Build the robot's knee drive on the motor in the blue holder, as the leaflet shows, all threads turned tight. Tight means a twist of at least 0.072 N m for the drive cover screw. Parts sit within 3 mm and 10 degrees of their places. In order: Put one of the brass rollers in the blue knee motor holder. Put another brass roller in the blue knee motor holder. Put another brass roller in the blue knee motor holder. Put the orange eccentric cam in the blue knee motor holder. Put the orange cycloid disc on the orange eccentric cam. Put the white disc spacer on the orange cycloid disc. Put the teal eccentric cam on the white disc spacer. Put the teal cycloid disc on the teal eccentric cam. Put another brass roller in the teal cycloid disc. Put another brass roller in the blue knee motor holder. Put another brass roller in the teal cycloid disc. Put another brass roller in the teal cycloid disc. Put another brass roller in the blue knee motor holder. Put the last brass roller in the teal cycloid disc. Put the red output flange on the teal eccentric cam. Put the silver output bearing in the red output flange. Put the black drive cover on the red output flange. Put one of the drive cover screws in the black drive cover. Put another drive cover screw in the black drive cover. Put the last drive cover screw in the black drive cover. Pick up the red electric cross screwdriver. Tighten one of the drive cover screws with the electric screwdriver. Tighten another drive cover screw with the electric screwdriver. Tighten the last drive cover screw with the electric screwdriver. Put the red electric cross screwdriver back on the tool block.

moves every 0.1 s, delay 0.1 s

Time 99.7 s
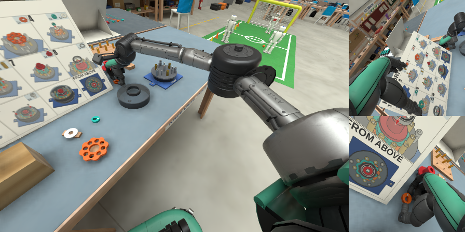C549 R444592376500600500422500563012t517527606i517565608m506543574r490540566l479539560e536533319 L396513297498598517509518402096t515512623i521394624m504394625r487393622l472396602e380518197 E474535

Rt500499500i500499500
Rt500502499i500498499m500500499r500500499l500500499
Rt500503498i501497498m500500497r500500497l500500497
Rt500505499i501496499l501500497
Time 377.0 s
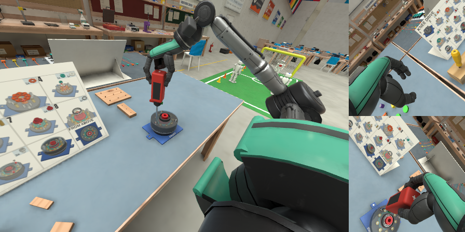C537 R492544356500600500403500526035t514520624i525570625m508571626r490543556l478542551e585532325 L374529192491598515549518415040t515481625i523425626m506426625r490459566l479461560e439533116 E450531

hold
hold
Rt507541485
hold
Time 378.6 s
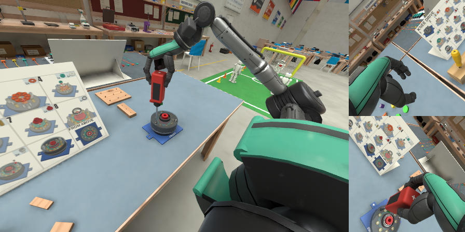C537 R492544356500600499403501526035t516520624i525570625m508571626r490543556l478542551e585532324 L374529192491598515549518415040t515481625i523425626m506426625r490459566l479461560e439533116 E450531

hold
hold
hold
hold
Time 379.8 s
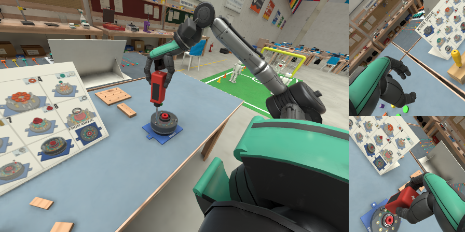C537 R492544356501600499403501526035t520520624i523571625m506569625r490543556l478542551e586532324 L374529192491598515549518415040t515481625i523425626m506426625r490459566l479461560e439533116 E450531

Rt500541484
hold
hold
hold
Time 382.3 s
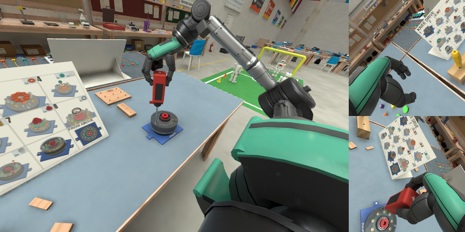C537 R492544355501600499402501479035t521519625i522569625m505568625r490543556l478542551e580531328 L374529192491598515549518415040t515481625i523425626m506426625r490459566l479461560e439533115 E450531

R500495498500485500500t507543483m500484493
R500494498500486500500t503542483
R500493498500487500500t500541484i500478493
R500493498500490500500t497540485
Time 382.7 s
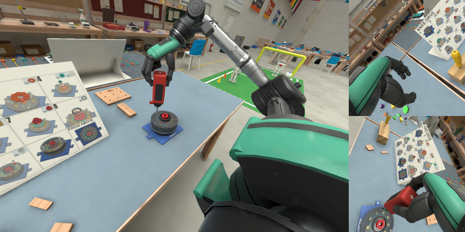C537 R492543355501600500411500455033t530521624i521572625m504566625r490543556l478542551e575531331 L374529192491598515549518415040t515481625i523425626m506426625r490459566l479461560e439533115 E450531

R501498499500495500500t493539485m501486494
hold
R500499500500500499500t493540485
Rt493540485m500484493
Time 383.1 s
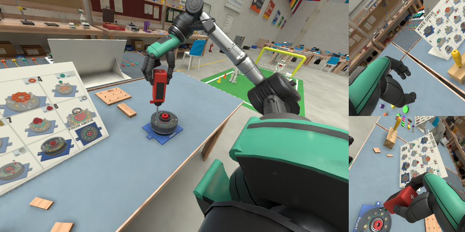C537 R492542355501600500413501450034t525521624i522572625m505568625r490543556l478542551e574531332 L374529192491598515549518415040t515481625i523425626m506426625r490459566l479461560e439533115 E450531

hold
hold
R501495500t497540484m500482492
R502490500500502500500
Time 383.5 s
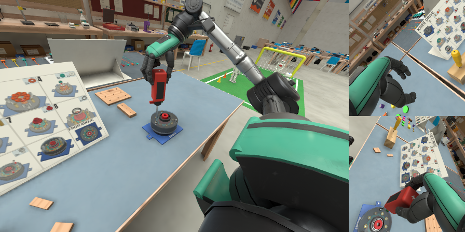C537 R492542355501600500413501450035t520520625i523571625m505570626r490543556l478542551e574531332 L374529192491598515549518415040t515481625i523425626m506426625r490459566l479461560e439533116 E450531

R509483502500510500500
R516479505500521500500
R524481507500529501500
R528485508501534501500
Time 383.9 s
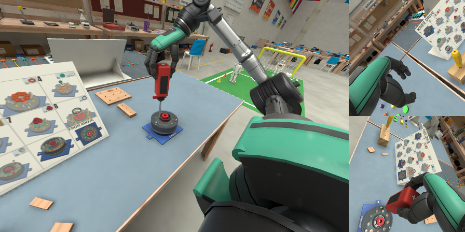C537 R497535357501600500405501470035t516520624i523571625m506571626r490543556l478542551e579530328 L374529192491598515549518415040t515481625i523425626m506426625r490459566l479461560e439533116 E450531

R529493509501537500500
R528501509500537500500e527509479
R525508508500533500500e524510478
R521512506500527500500e520509480
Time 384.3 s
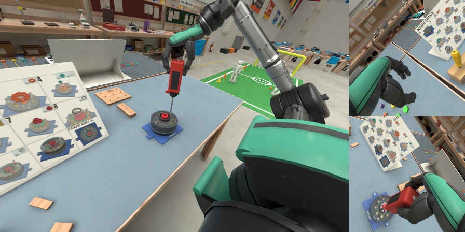C537 R509534361500600500403500524035t516520624i523571625m506571626r490543556l478542551e591533319 L374529192491598515549518415040t515481625i523425626m506426625r490459566l479461560e439533116 E450531

R514513504500517500500
R507511502500509500500
R502506500
hold
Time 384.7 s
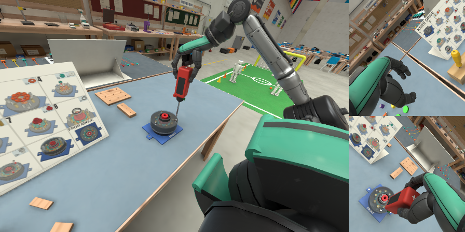C537 R514540363500600499411500545035t516520624i523571625m506571626r490543556l478542551e595535314 L374529192491598515549518415040t515481625i523425626m506426625r490459566l479461560e439533116 E450531

hold
hold
R500500503
R500501505t501540484i498479493m499479491
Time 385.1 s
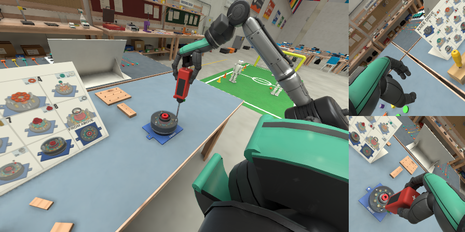C537 R514540363500600499411500545035t516520624i523571625m506571626r490543556l478542551e595535314 L374529192491598515549518415040t515481625i523425626m506426625r490459566l479461560e439533116 E450531

R500501504
R500501501
R500502499
R500504499
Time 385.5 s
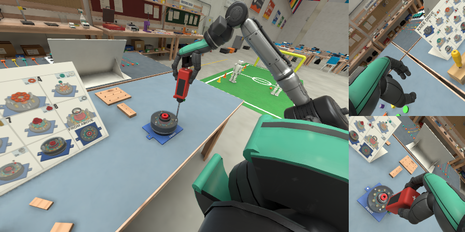C537 R514541364500600499411500545035t514520624i523570625m505571626r490543556l478542551e595535314 L374529192491598515549518415040t515481625i523425626m506426625r490459566l479461560e439533116 E450531

R500507500
R500508500
R500505499
R501505500500500499500
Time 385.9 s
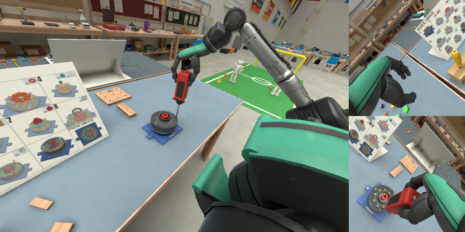C537 R514543364500600500411500545035t513520624i523570625m505571625r490543556l478542551e596536313 L374529192491598515549518415040t515481625i523425626m506426625r490459566l479461560e439533116 E450531

R501505501t505541485
hold
hold
R500506500
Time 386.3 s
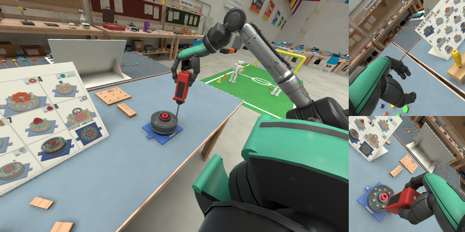C537 R514543364500600500411500545035t513520624i523570625m505571625r490543556l478542551e596535313 L374529192491598515549518415040t515481625i523425626m506426625r490459566l479461560e439533116 E450531

R500507501
hold
hold
hold
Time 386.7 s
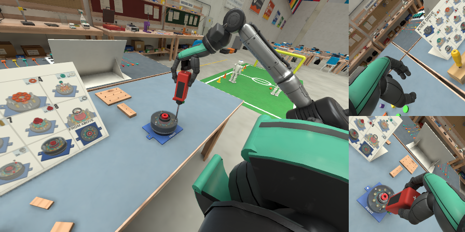C537 R514544364500600500411500545035t513520624i523570625m505571625r490543556l478542551e596535314 L374529192491598515549518415040t515481625i523425626m506426625r490459566l479461560e439533116 E450531

Rt506541485
hold
hold
hold
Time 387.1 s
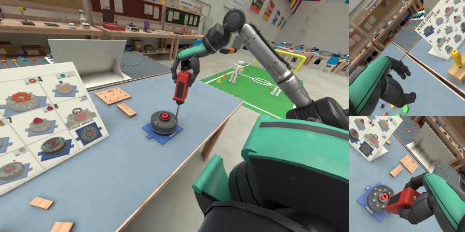C537 R514544364500600500411500545035t514520624i523570625m505570625r490543555l478542551e596535313 L374529192491598515549518415040t515481625i523425626m506426625r490459566l479461560e439533116 E450531

hold
hold
hold
hold
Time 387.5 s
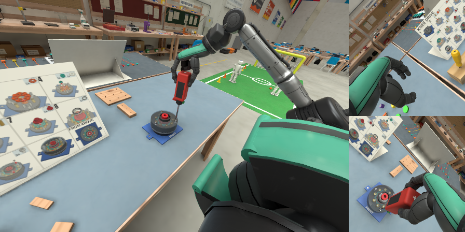C537 R514544364500600500411500545035t514520624i523570625m505570625r490543555l478542551e596535313 L374529192491598515549518415040t515481625i523425626m506426625r490459566l479461560e439533116 E450531

hold
R501505500
hold
hold
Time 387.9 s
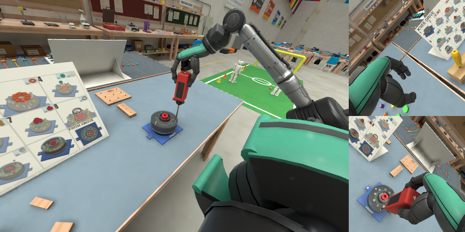C537 R514544364500600500411500545035t514520624i523570625m505570625r490543555l478542551e596536313 L374529192491598515549518415040t515481625i523425626m506426625r490459566l479461560e439533116 E450531

hold
hold
hold
hold
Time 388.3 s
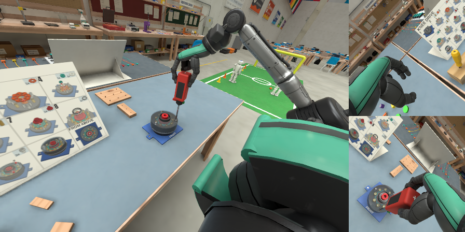C537 R514544364500600500411500545035t514520624i523570625m505570625r490543555l478542551e596536313 L374529192491598515549518415040t515481625i523425626m506426625r490459566l479461560e439533116 E450531

Rt506541485i498480494
hold
hold
hold
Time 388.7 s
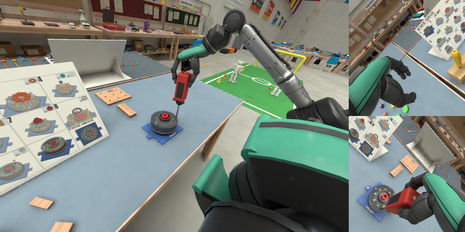C537 R514544364500600500411500545035t515520624i523570625m505570625r490543555l478542551e596536313 L374529192491598515549518415040t515481625i523425626m506426625r490459566l479461560e439533116 E450531

hold
hold
hold
hold
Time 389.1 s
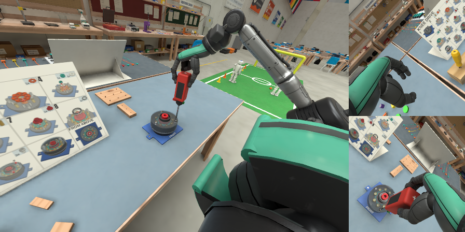C537 R514544364500600500411500545035t516520624i523570625m505570625r490543555l478542551e596536313 L374529192491598515549518415040t515481625i523425626m506426625r490459566l479461560e439533116 E450531

hold
hold
hold
hold
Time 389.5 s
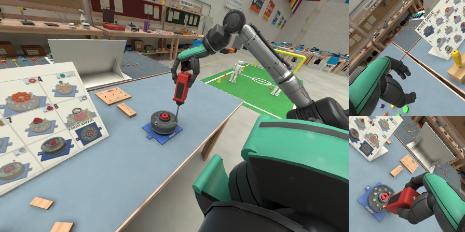C537 R514544364500600500411500545035t516520624i523570625m505570625r490543555l478542551e596536313 L374529192491598515549518415040t515481625i523425626m506426625r490459566l479461560e439533116 E450531

hold
hold
hold
hold
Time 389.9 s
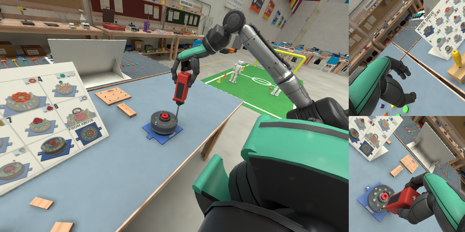C537 R514544364500600500411500545035t516520624i523570625m505570625r490543555l478542551e596536313 L374529192491598515549518415040t515481625i523425626m506426625r490459566l479461560e439533116 E450531

hold
hold
hold
hold
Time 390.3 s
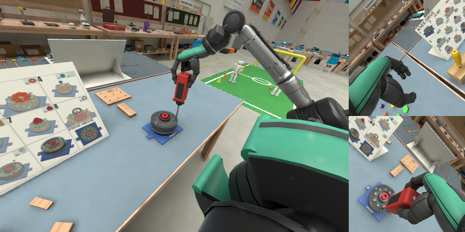C537 R514544364500600500411500545035t515520624i523570625m505570625r490543556l478542551e596536313 L374529192491598515549518415040t515481625i523425626m506426625r490459566l479461560e439533116 E450531

hold
hold
hold
R500503501
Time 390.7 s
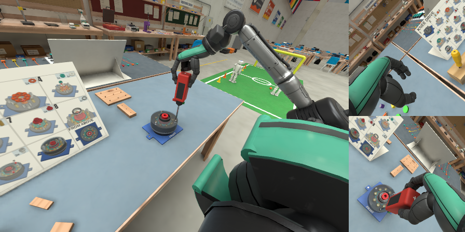C537 R514544364500600500410500544035t509519624i523568625m506571625r490543556l478542551e596536313 L374529192491598515549518415040t515481625i523425626m506426625r490459566l479461560e439533116 E450531

hold
Rt514542485i498484495
Rt519543484
Rt522544484i498488496
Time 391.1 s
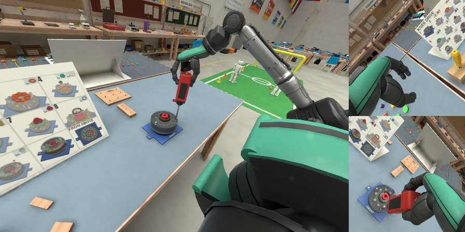C537 R514545364500600500410500543034t502518623i524564624m507570625r490544556l478542551e596536313 L374529192491598515549518415040t515481625i523425626m506426625r490459566l479461560e439533116 E450531

Rt523544484
R500501501500499499500t524545484
R500499501500494499500t525545483
R500497501500491500500
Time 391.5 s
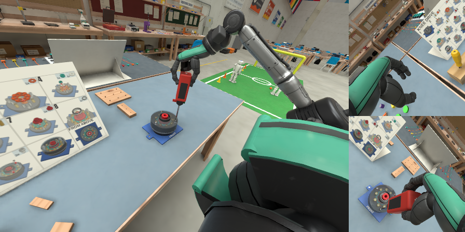C537 R514544364500600500406500535035t506518624i524566624m507571625r490543556l478542551e596535313 L374529192491598515549518415040t515481625i523425626m506426625r490459566l479461560e439533116 E450531

R499496500500489500500t524545482i497486495
R499496499500488500500
R498496499500487500500
R498496499500486500500
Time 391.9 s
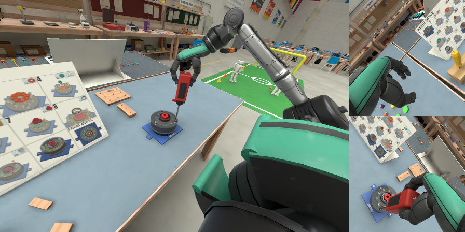C537 R514544364500600500401500515036t515519625i523569625m506570625r490543556l478542551e594535315 L374528192491598515549518415040t515481625i523425626m506426625r490459566l479461560e439533115 E450531

R498496499500485500500t516544482i498482494
R498495498500485500500
R499495498500485500500t510543483i498480494m499481492
R499495498500485500500
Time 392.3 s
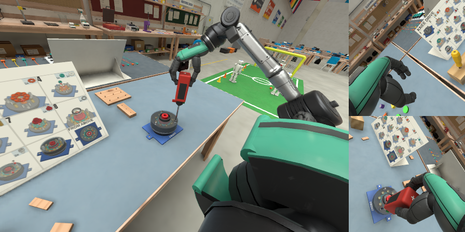C537 R514544363500600500400500493035t523519625i522570625m505568625r490543556l478542551e591534318 L374529192491598515549518415040t515481625i523425626m506426625r490459566l479461560e439533115 E450531

R499494498500485500500t503542483m500483493
R500493498500487500500
R500492498500491500500t497541484i500478493m501485493
R500497499500495500500t494540485
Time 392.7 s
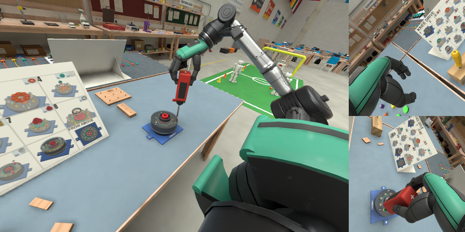C537 R513542363500600500404500473033t528521624i522571625m505567625r490543556l478542551e588533322 L374529192491598515549518415040t515481625i523425626m506426625r490459566l479461560e439533116 E450531

hold
Rt493540485
hold
Rt494540485m500483493 E501500
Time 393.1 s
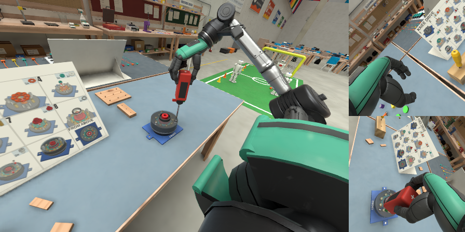C537 R514542363500600500404500472035t522520625i523571625m506569625r490543556l478542551e588533322 L374529192491598515549518415040t515481625i523425626m506426625r490459566l479461560e439533116 E450531

E514499
E539499
E571498
E603497
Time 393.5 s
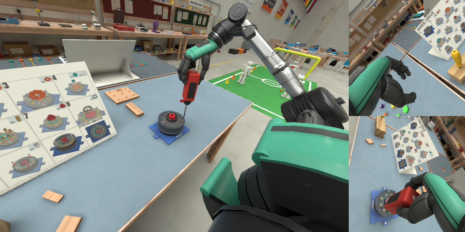C538 R531542360500600500401500486035t518520625i523571625m507570626r490543556l478542551e599533309 L371528209493598516537518409040t515481625i523425626m506426625r490459566l479461560e424532125 E457530

Rt500541484m499480491 E628495
E646495
E654495
E651495
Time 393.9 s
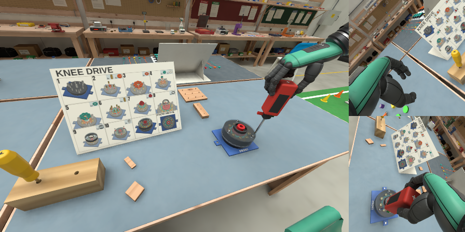C540 R606541312500600500413500550035t516520625i523571625m507571626r490543556l478542551e628532230 L386528293505598517473518405040t515481625i523425626m506426625r490459566l479461560e376532193 E496529

E639495
E617496
E587497
E553498
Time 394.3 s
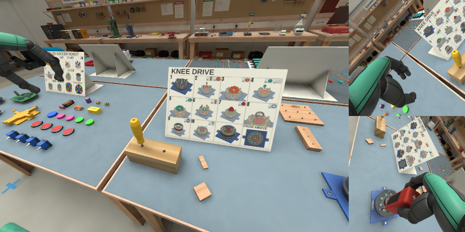C538 R633542252500600500446500584035t516520624i523571625m507571626r490543556l478542551e614532170 L429528338512598513432518429040t515481625i523425626m506426625r490459566l479461560e374532254 E524528

hold
hold
hold
hold
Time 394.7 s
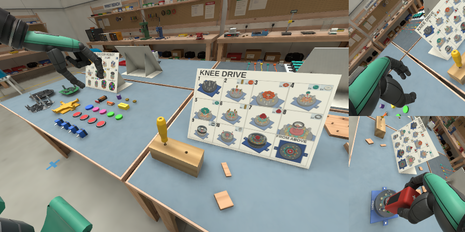C538 R634542245500600500451500587035t516520624i523571625m507571626r490543556l478542551e611533163 L435528341513598512428518433040t515481625i523425626m506426625r490459566l479461560e376532261 E527528

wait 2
R500494500
R497490501
R484490508500503499500
R469491516500507499500
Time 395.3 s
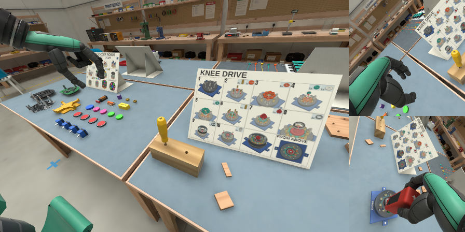C538 R631540246500600500453500588035t516520624i523571625m507571626r490543556l478542551e611532164 L435528341513598512428518433040t515481625i523425626m506426625r490459566l479461560e375532261 E527528

R457491524500510500500
R450490528500511500500
R447493530500511500500
R446496530500512500500
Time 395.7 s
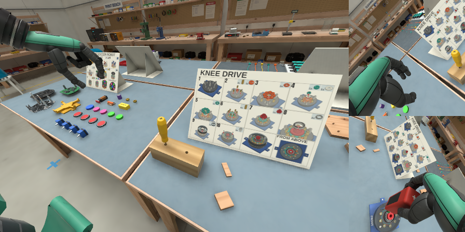C538 R611536258501600499467501594035t515520624i523571625m507571626r490543556l478542551e612531166 L435528341513598512428518433040t515481625i523425626m506426625r490459566l479461560e376532261 E527528

R445498530501512500500
R445498530501512500500
R446499530501512500500e510489535
R446499531501512500500e510484542 Le500497498
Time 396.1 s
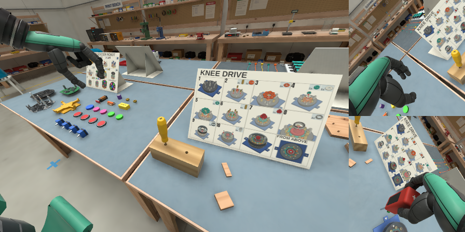C538 R587537271501600499484501599035t515520624i523571625m507571626r490543556l478542551e617528178 L435529341513598512428518433040t515481625i523425626m506426625r490459566l479461560e376533261 E527528

R445498530501512500500e507479550
R445499530500512500500
R445498531501512500500
R445498531501512500500
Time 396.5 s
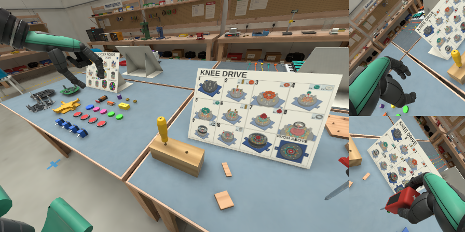C538 R563536284501600499502501600035t515520624i523571625m507571626r490543556l478542551e618518203 L435528341513598512428517433040t515481625i523425626m506426625r490459566l479461560e375532261 E527528

R445498530501512501500e481472564
R445499529501512501500e472470561 Le501503504
R446499529501512500500e464472559
R445499530500512500500e457474556
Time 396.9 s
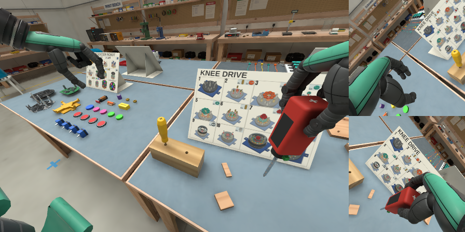C538 R540536297501600500520500598035t515521624i523571625m507571626r490543556l478542551e606506230 L435528341513598512428518433040t515481625i523425626m506426625r490459566l479461560e376533261 E527528

R445499530501512500500e451477551
R445499530501512500500e445481546
R446500529501512500500e442486540
R449501527501511500500e443490532
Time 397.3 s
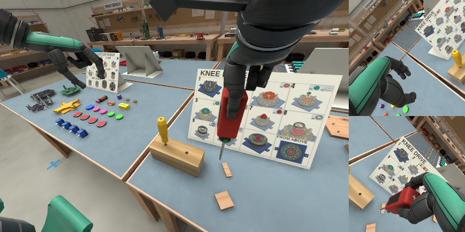C538 R519536309502600499535500594035t515521624i523571625m507571626r490543556l478542551e583498251 L435529341513598512428517433040t515481625i523425626m506426625r490459566l479461560e376533261 E527528

R458501523501509500500e451494523
R469502517500507501500e463498515
R482505509500504501500e478498507
R494507504e492498501
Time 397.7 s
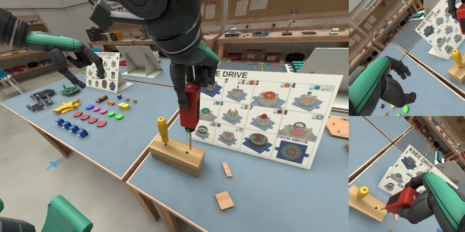C538 R502538318502600499547500589035t515521624i523571625m507571626r490543556l478542551e566496258 L435529341513598512428518433040t515481625i523425626m506426625r490459566l479461560e376533261 E527528

R500504501e499498499
Rt504540485i498479493m498478491
hold
hold
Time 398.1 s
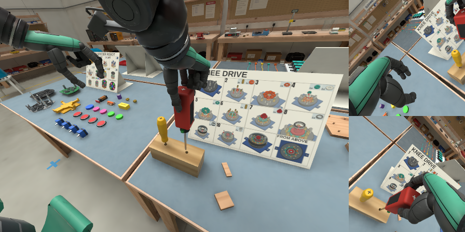C538 R501540319502600499547500588035t515520624i523571625m506571626r490543556l478542551e565496258 L435528341513598512428518433040t515481625i523425626m506426625r490459566l479461560e376533261 E527528

R500503499501500499500
R500507500
R500506500
R500503500
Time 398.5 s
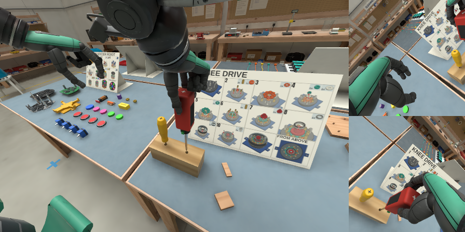C538 R501542319502600500547499588035t515520625i523570625m505571626r490543556l478542551e565496259 L435528341513598512428518433040t515481625i523425626m506426625r490459566l479461560e376533261 E527528

R500504499
R500505499
R500506500
R500505500
